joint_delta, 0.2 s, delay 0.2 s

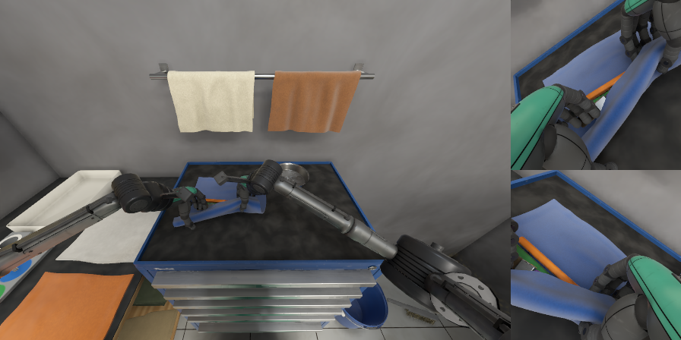R joints 48 20 -58 101 29 -76 56, 489 47 138, -5 21 -98, 98 18 -1, 32, tips 15 23 124, 21 70 125, 4 71 125, -12 65 121, -28 67 110. L joints 27 63 -37 126 49 -64 46, 432 178 144, -5 -19 -98, -99 16 2, 60, tips 15 -9 124, 21 -84 125, 4 -84 125, -12 -86 122, -28 -87 109. Torso joints 359. Base. Head 0 36. Camera 101 0 578, 79 0 -61, 0 -100 0

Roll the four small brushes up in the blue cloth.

R520498521486548471478499t500500500i500500501m500500500r500500500l500501500 L524493496488506439510500t500500500i500500500m500500500r500500500l500501500 B500500500 E499500
